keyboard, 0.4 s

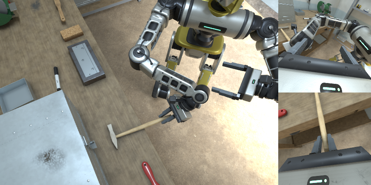R 128 805 259, -60 77 -23, -36 0 93, 20. L 322 605 361, -83 29 48, 48 -9 87, 109. Camera 821, 2 90 43, 100 -3 0

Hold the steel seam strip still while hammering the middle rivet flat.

R> z37 L> d30 f19 w1 i1 q5 j1 x51
